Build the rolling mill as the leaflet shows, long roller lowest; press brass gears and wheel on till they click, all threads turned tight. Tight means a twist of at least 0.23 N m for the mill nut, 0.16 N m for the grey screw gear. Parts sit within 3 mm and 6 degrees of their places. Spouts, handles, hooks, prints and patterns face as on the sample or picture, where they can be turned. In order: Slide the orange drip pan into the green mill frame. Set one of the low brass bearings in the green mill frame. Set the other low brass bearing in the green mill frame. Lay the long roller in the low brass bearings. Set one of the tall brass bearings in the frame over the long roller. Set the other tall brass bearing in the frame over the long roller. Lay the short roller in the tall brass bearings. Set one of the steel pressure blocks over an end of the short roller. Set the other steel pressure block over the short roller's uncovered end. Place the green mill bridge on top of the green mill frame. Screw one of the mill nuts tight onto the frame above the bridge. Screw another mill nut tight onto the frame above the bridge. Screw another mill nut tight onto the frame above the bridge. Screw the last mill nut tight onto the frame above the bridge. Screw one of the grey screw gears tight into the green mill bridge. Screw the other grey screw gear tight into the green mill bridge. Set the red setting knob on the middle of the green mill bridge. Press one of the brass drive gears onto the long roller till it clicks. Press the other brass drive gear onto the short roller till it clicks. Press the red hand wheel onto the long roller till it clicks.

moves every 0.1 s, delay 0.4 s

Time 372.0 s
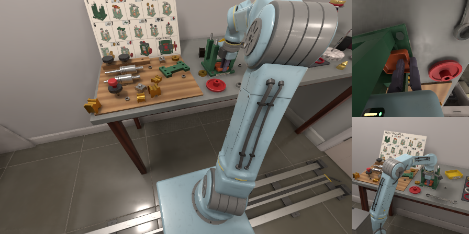C550 R556587392499600504523504403013e543522310

R499499504506500502500
R499500504
R499500503
hold
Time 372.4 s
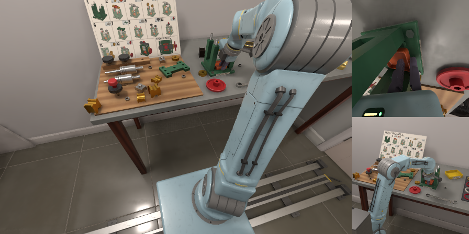C550 R555587396493595531522531408013e543519302

R500500500
hold
hold
R501496498
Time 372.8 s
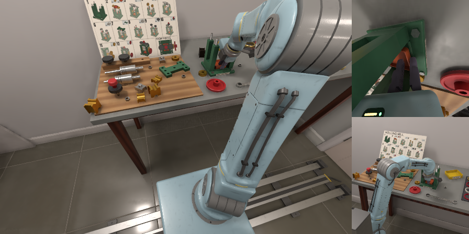C550 R554587398491593536521537409013e544518301

R502490495500500500528
R502479491
R501470488499501500500
R500463483496506503500
R496461480493513507500
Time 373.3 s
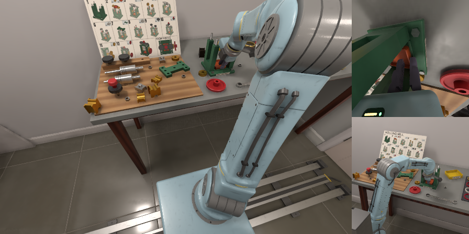C550 R555585397491593536522537409013e543518301

R490462477488522510500
R482466476482529513500
R472474477480532513500
R464482478479533511500
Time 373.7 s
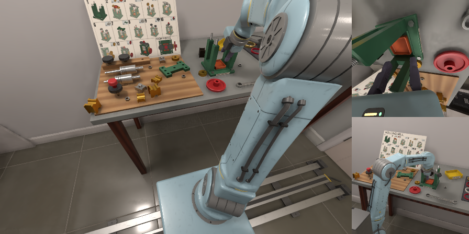C550 R555572391490594533514534407041e542517295

R458492481478534508500
R454500485476534507500
R453506490476533505500
R454511493475534503500
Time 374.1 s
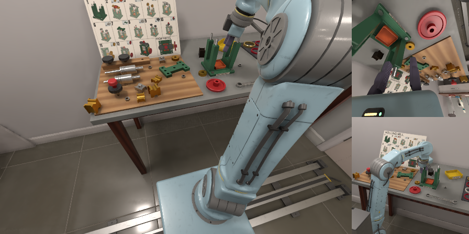C550 R545558381483597514468508406041e540516293

R454514496475533501500
R455514498475532499500
R457515501475530497500
R458515503475529495500
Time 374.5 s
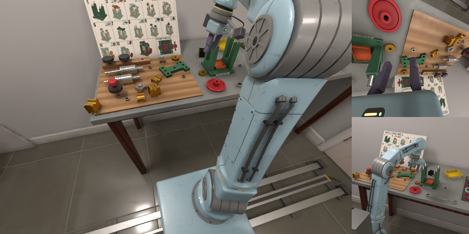C550 R525558375475596491427475437041e537517297

R459516505474528493500
R460516505475527492500
R461516508475526491500
R462515509475525490500
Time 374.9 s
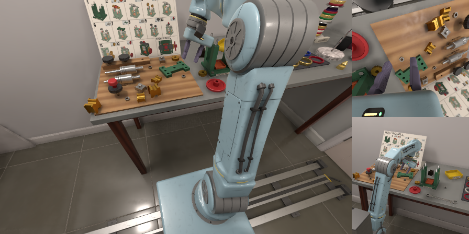C550 R506564375468589469407463491041e533520308

R465516511478520491500
R469516511484514493500
R478514509491508496500
R488511505496503498500
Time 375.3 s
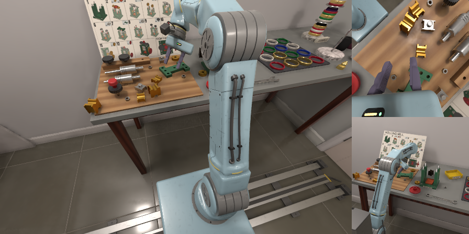C550 R488571378462578450410482540041e526527321

R495506503
hold
hold
hold
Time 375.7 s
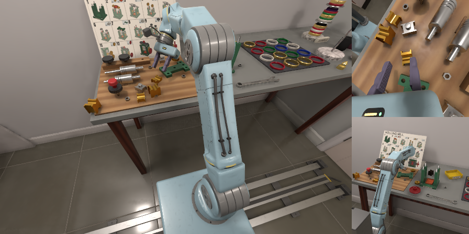C550 R477578382459571442418500558041e518535332

R501504499
R502509499
R502513500501501500500
R501516500
R500514499
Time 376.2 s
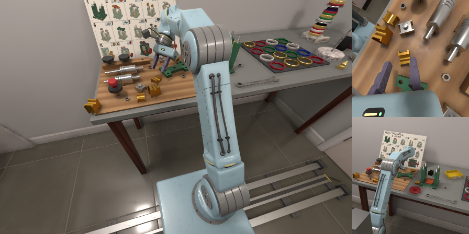C550 R476579382459570442418501558041e517536333

R501512500
R502509499
R502507499500500500460
R500503500
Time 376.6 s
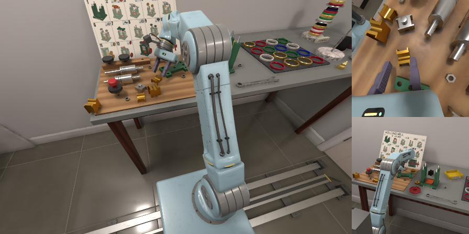C550 R476584382459571443419500559041e517536333

R500502500
hold
hold
R500500500
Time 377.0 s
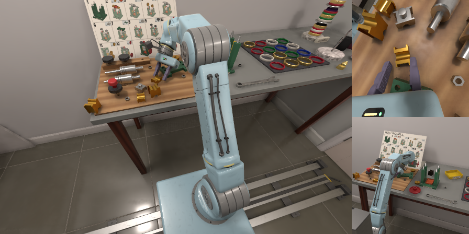C550 R477588382459571443419500559041e516536333

R500499500
R500495500
R501489500
R504483501500501499500
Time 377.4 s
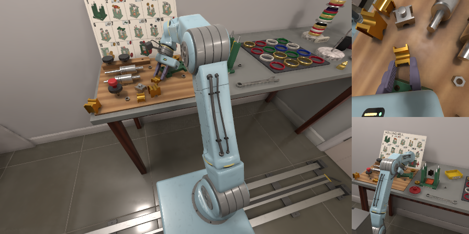C550 R477589382459571443419500559029e516536333

R509478502500503497500
R517473504502509493500
R524469507504517488500
R530467509505525484500
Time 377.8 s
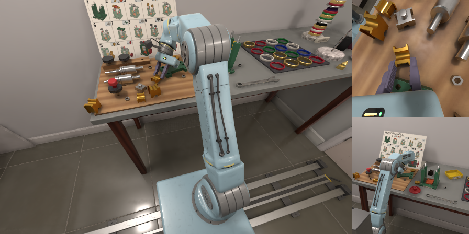C550 R477586382459571443419500559029e517536332

R535467510506530482500
R541466511508535483500
R543468513509537486500
R545470514509538489500
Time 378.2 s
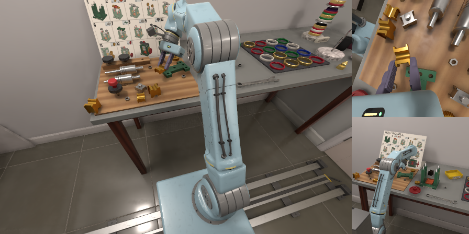C550 R484575384459577451429507570029e519532328

R548473514509539492500
R550476514509540495500
R552478515510541499500
R553482516512541502500
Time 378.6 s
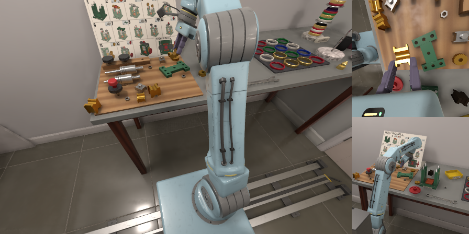C550 R502560389463591481475510596029e522525317

R554485515513540505500
R553491515513537509500
R553495515513535512500
R552500514513534515500
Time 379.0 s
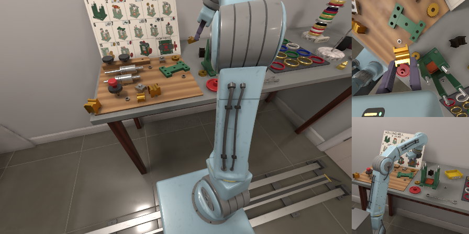C550 R523549395469594515535497594029e526521309

R547504513512529515500
R540508511510521512500
R533512508507513508500
R523513505504507504500
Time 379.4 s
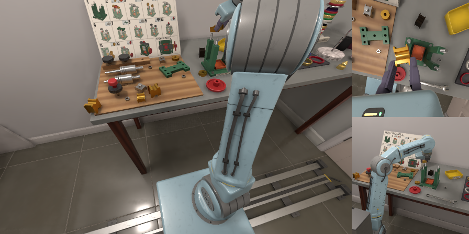C550 R547545401477584549582489557029e531518301

R512510503
R504505502
hold
R500500500500500501500
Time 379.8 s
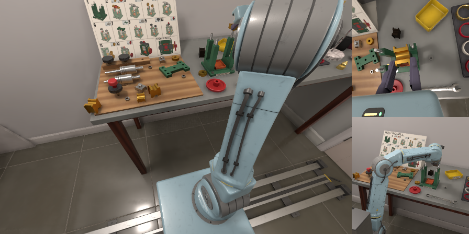C550 R566548406483572567597499525029e534518301

hold
hold
R498504500
R498508501500501499500
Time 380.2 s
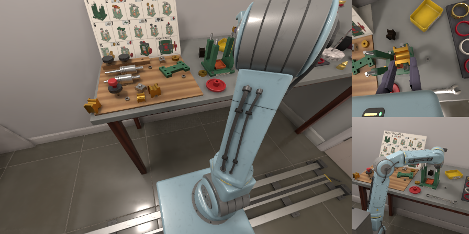C550 R569550406484571569597500523029e534518302

R498511501
R499514500
R500512500
R500508500
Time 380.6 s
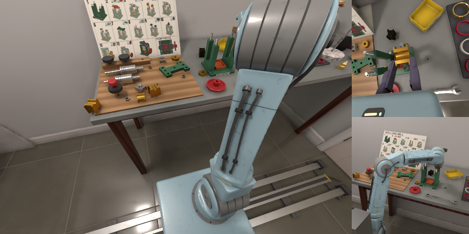C550 R569551406483571569597501523029e534518302

R500507499
R500507500
R500509500
R500512500
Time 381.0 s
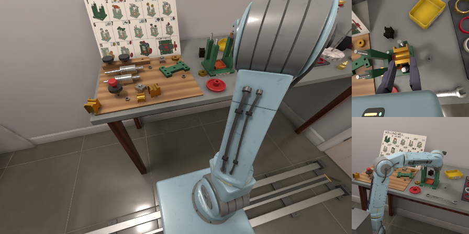C550 R568556407484571569597500522029e534518302

R500515500
R500518500
R500519500
R500520500
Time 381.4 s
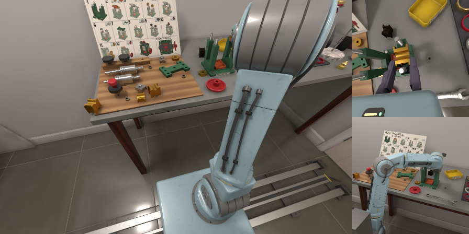C550 R569560407484571569597500522029e534518302

R500520500
R500518500
R500516500
R500512499
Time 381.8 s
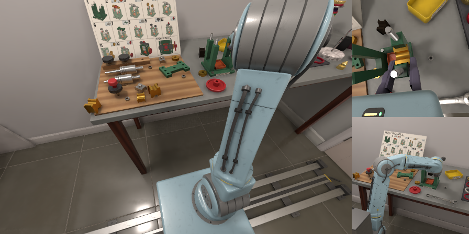C550 R569568407484571569597500522029e534518303

R500508499
R500506500
R500505500
R500504500
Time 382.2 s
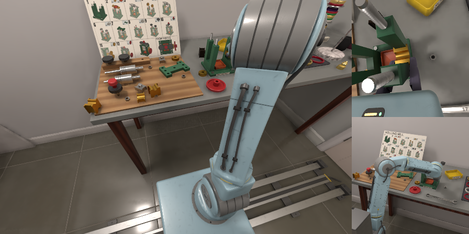C550 R569576407484571569597500522029e534519305

hold
hold
R500500500500500500500
hold
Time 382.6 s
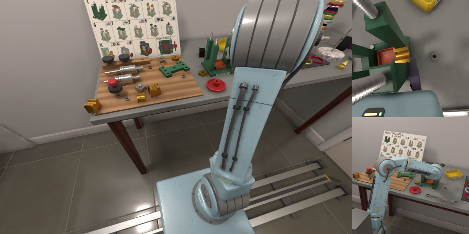C550 R569579407484571569597500522029e534519305

hold
hold
R500500500500500500510
R500500500500500500507
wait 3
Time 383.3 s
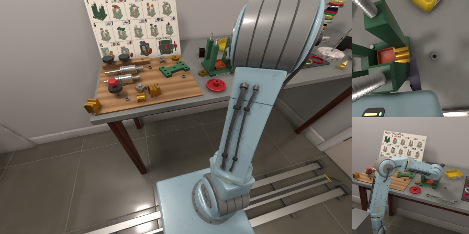C550 R569579406484571569597500522029e534519305

R501498501
R502492501
R501481500
R500470500
R500464500
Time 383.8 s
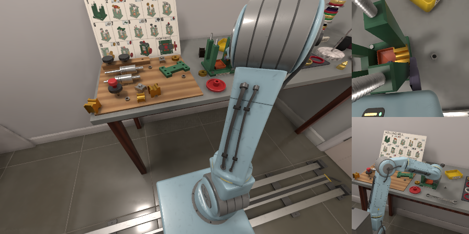C550 R569579406484571569597500522036e534519305

R500461500
R500461500
R499462499500499499505
R495465497500497497500
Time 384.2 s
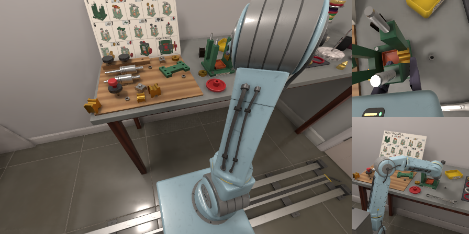C550 R569571407484571569597500522036e534519304

R489469494501493493500
R482478490504486486500
R477485486506479479500
R478491485506475476500
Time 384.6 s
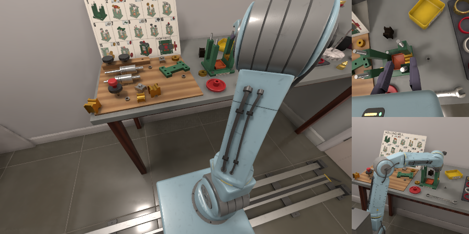C550 R569554407484571569597499523040e534518301

R480496487505474475500
R480498488506474474500
R480499488506474475500
R480500487506474475500
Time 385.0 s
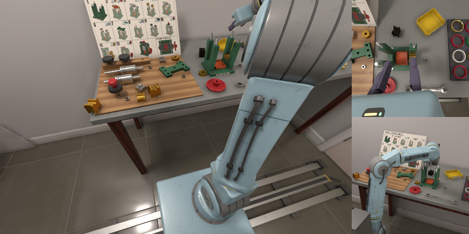C550 R562544402485571569588478542041e535516293

R480501488506473474500
R480501488506474474500
R480503488505474474500
R481503487505474475500
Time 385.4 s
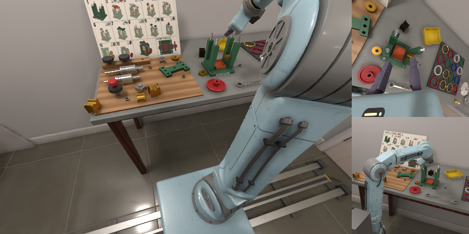C550 R553542397485571569551446567041e537514284

R480504487506473474500
R480503487506474474500
R481504488506474475500
R481505488506474474500
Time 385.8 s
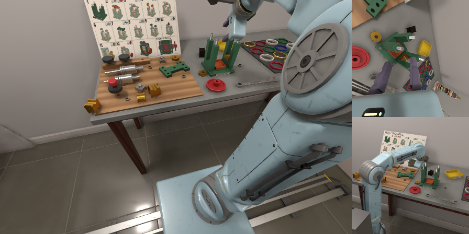C550 R544543392485571569496430571041e540514276

R481505488506474475500
R480505488505474475500e511501492
R481506488506474474500
R480507488506473474500
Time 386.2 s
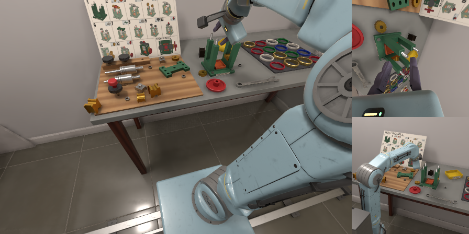C550 R535545386485571569442437552041e543514269

R481507488506474474500
R481507488506474475500
R482507488505474475500
R481507488506474474500
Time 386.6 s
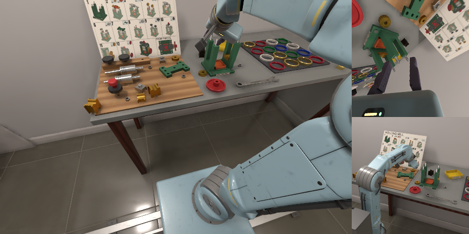C550 R526547381485571569408465516041e548514265

R481507488506474474500
R482507488506474475500
R481509489505473474500
R482509488506474474500
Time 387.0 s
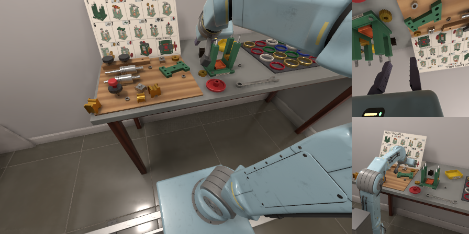C550 R518550376485571569403504475041e551515263

R482509488506474475500
R482508488506473475500
R482509489505474475500
R482510489506474474500
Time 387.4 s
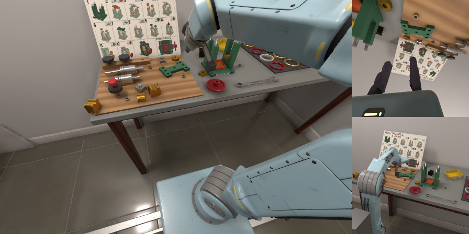C550 R509554370485571569430542442041e553516262

R482510489506474474500
R482510489505474475500e503500507
R483510489505474475500
R482510488506473474500
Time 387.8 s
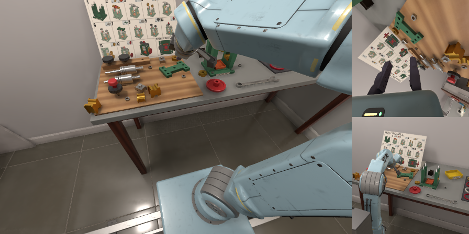C550 R501558365485571569479566428041e555516262

R482511488506473474500
R483511489506474474500
R482511489506474474500
R482512489505473474500
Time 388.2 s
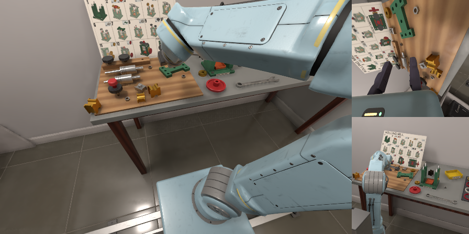C550 R493562360486571569535568436041e555516265

R483512490505473475500
R482513488506473474500
R480515487506475476500
R479517487504480480500
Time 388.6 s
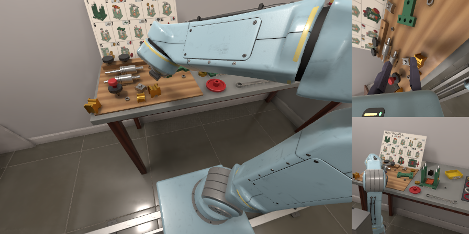C550 R485567355486571569580549466041e553515267

R480517488503485485500
R486514491502492492500
R492510495500497498500
R497505498
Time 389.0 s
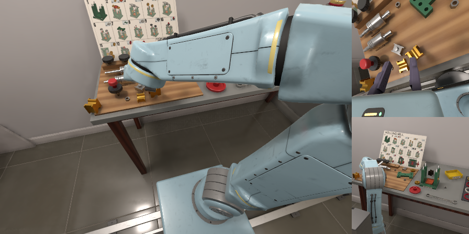C550 R477573350486571569599515505041e549514269

R499501499500500500500
hold
hold
R500504501
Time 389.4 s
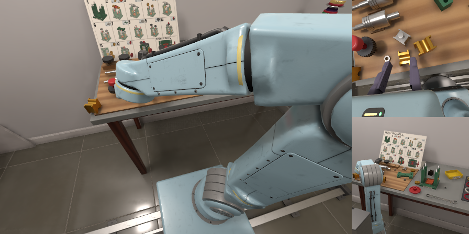C550 R471579346486571569598500520041e543514271

R500509501
R500514501
R500515500500500501500
R500514500
